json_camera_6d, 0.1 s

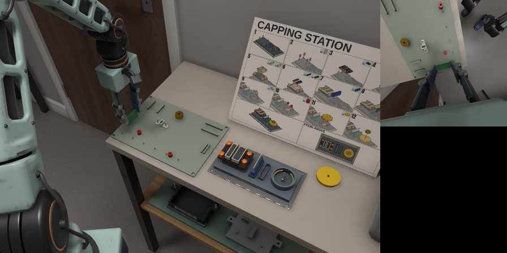R -171 -43 1010, 7 66 75, -54 65 -53, 45. Base. Camera 775, -6 -67 -74
{"arm": {"position": [-0.171, -0.043, 1.010], "rotation": [0.838, 0.371, -0.401, -0.542, 0.654, -0.527], "gripper": 0.045}, "base": [0.000, 0.000, 0.000]}

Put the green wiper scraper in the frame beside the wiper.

{"arm": {"position": [-0.144, -0.049, 0.979], "rotation": [0.838, 0.371, -0.401, -0.542, 0.652, -0.530], "gripper": 0.037}, "base": [0.000, 0.000, 0.000]}
